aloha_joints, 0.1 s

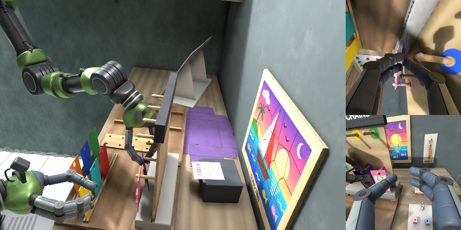R joints 60 -3 115 89 -99 24, 482 -459 201, 100 -3 -9, -3 -100 0, 22, tips 0 -20 145, 12 19 147, -12 19 146. L joints -43 37 77 -15 -62 -127, 602 -287 145, 10 -49 -87, 99 1 11, 0, tips 0 8 145, 12 -7 147, -12 -7 146. Torso joints 585. Base. Camera 565 -845 614, 16 85 -50, 99 -13 9
[-0.751, 0.640, 1.344, -0.254, -1.077, -2.208, 0.00, 0.000, 0.008, 0.145, 0.012, -0.007, 0.147, -0.012, -0.007, 0.146, 1.043, -0.060, 2.009, 1.559, -1.729, 0.426, 0.17, 0.000, -0.020, 0.145, 0.012, 0.019, 0.147, -0.012, 0.019, 0.146, 0.585, 0.000, 0.000, 0.000]

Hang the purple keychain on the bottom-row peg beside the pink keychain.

[-0.769, 0.632, 1.346, -0.346, -1.062, -2.126, 0.00, 0.000, 0.004, 0.143, 0.012, -0.002, 0.145, -0.012, -0.004, 0.145, 1.044, -0.060, 2.009, 1.560, -1.729, 0.425, 0.17, 0.000, -0.020, 0.146, 0.012, 0.019, 0.147, -0.012, 0.019, 0.146, 0.586, 0.000, 0.000, 0.000]
